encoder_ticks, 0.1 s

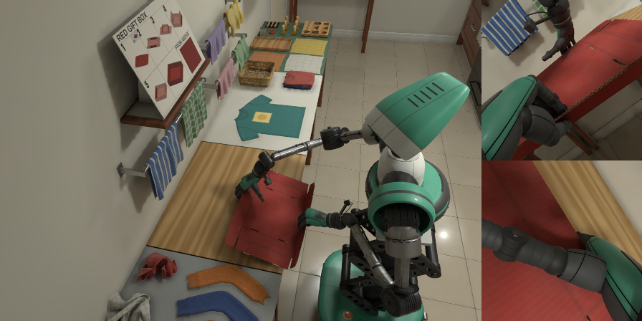R joints 61 21 -60 73 44 -66 20, 604 -60 11, -13 -7 -99, 91 39 -15, 66, tips 122 1 31, 23 80 105, 4 84 111, -13 78 106, -32 97 106. L joints -10 33 -49 134 -48 -58 62, 352 46 22, 50 -6 -87, -86 13 -50, 0, tips 15 -34 123, 21 -47 124, 4 -46 125, -13 -47 122, -27 -49 109. Torso joints 254. Base. Camera 289 1028 1303, 23 -70 -68, -96 -26 -6
2742,2289,1362,2877,2550,1294,2280,66,122,1,31,23,80,105,4,84,111,-13,78,106,-32,97,106,1938,2427,1488,3576,1498,1391,2757,0,15,-34,123,21,-47,124,4,-46,125,-13,-47,122,-27,-49,109,254,0,0,2048

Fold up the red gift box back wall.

2742,2289,1362,2877,2550,1295,2280,66,122,1,31,23,81,105,4,84,111,-13,78,106,-32,99,105,1946,2422,1491,3578,1526,1381,2739,0,15,-53,116,20,-36,119,5,-40,122,-13,-47,122,-27,-49,109,253,0,0,2048
